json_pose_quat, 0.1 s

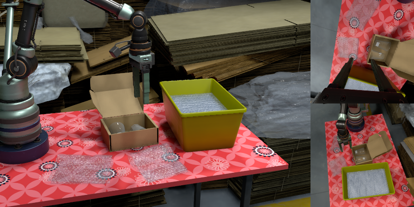R 380 -120 200, 2 -1 -100, -20 98 -1, 55. Camera 143 -1169 605, 24 90 -37, 97 -26 0
{"arm": {"position": [0.380, -0.120, 0.200], "rotation": [0.009, -0.103, 0.995, -0.004], "gripper": 0.055}}

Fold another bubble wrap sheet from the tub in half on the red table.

{"arm": {"position": [0.383, -0.120, 0.255], "rotation": [0.043, -0.102, 0.994, -0.019], "gripper": 0.080}}
